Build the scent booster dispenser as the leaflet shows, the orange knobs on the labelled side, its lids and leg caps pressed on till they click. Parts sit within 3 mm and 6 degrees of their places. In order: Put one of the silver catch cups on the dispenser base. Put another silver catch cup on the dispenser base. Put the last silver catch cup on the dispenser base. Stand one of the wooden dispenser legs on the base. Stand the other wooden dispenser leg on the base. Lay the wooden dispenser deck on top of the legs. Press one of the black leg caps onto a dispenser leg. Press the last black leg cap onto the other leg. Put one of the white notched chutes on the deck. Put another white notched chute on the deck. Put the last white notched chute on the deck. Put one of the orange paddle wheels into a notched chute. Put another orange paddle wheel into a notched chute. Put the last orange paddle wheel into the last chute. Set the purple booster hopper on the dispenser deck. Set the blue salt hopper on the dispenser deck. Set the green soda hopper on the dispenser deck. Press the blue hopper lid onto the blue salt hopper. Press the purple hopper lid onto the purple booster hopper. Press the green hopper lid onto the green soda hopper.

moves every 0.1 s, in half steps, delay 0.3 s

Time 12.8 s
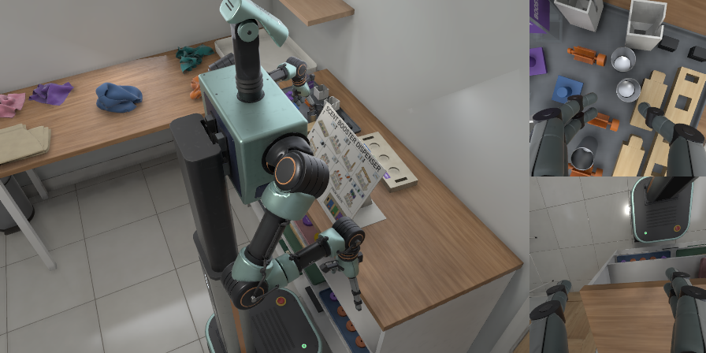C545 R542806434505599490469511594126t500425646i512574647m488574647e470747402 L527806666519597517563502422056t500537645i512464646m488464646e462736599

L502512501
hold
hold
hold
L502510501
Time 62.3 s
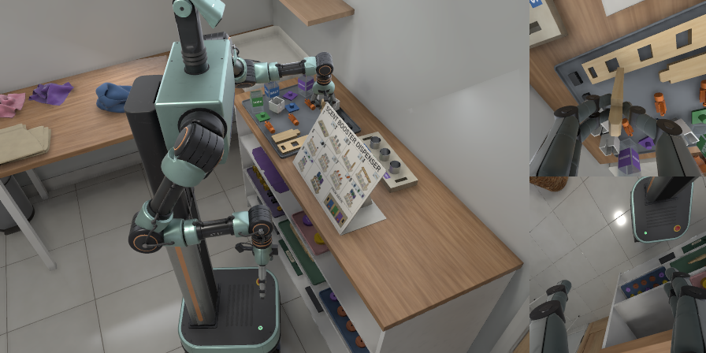C545 R480806447500599489510511599126t500425646i512574647m488574647e400747447 L546793645505598517400504505008t500512644i512487646m488487646e462739631

L580488464504564494500
L579484460504562496500
L577484457506562496500
L575484451508564495500
L571486449508562495500
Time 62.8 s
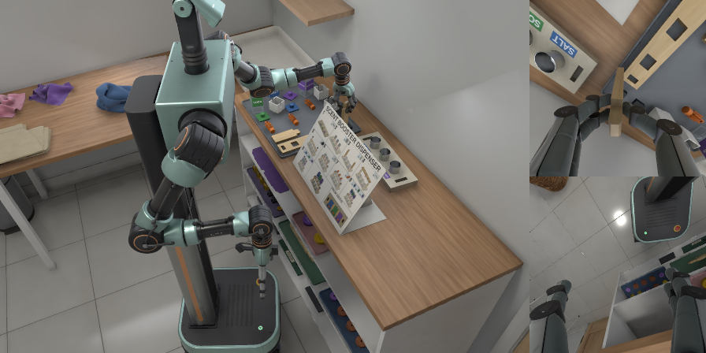C545 R480806447500599489510511599126t500425646i512574647m488574647e400747447 L568791638517598511420507559008t500512644i512487646m488487646e479742619

L565492451508556495500
L551504458508546495500
L528514472506528496500
L507520489
L498514500500502498500
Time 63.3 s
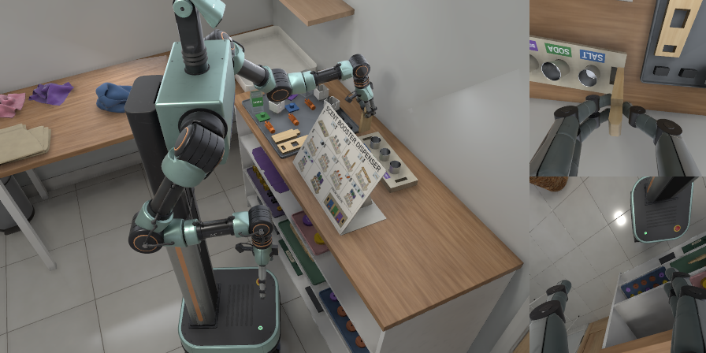C545 R480806447500599489510511599126t500425646i512574647m488574647e400747447 L588789626524597506462504592008t500512644i512487646m488487646e495738608

hold
L496498500
hold
hold
L498500500500500498500
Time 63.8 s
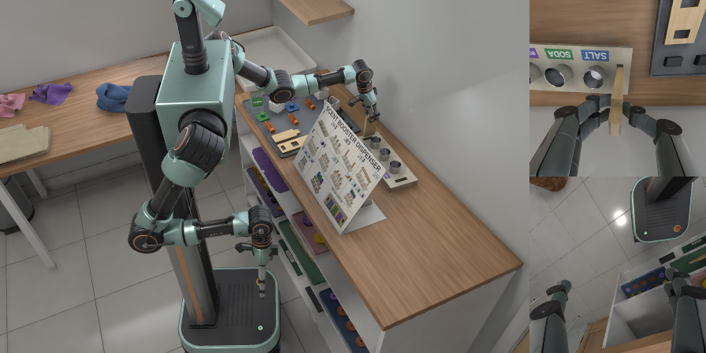C545 R480806447500599489510511599126t500425646i512574647m488574647e400747447 L590793623526596505470503595008t500512644i512487646m488487646e497738605

L498506500498500496500
L498508500
L496510500498500498500
L498510500
L496510500
